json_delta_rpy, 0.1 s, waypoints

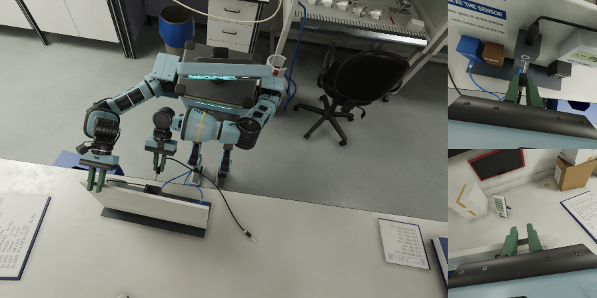R 661 -320 295, 84 0 -54, -1 -100 -1, 20. L 511 -151 228, 60 -2 -80, -2 -100 1, 16. Base. Camera 916 91 1123, -52 -1 -85, -17 98 10

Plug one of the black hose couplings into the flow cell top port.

{"right": {"position": {"x": -0.5, "y": 0.5, "z": -1.0}, "rotation": {"roll": -0.4, "pitch": 0.2, "yaw": -0.6}}, "left": {"position": {"x": -0.1, "y": 0.2, "z": 0.5}, "rotation": {"roll": 0.0, "pitch": 0.0, "yaw": -0.1}, "grip": 0.00}}
